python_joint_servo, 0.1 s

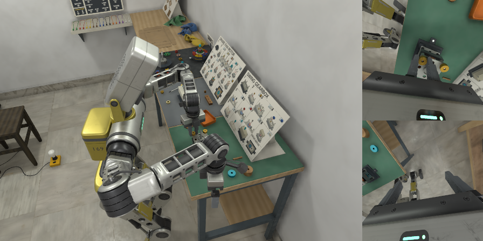R joints -19 128 34 106 -54 89 -147, 380 -309 292, 0 0 -100, 0 -100 0, 110. L joints 86 43 -81 128 -89 96 -162, 327 125 129, 0 0 -100, 92 39 0, 20. Torso joints 389. Base. Camera 309 -805 1055, -3 74 -67, 100 0 -5
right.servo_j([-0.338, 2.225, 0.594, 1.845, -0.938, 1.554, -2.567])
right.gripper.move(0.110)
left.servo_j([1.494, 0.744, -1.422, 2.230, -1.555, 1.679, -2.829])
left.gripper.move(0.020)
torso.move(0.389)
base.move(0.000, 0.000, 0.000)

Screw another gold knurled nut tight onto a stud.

left.gripper.move(0.035)
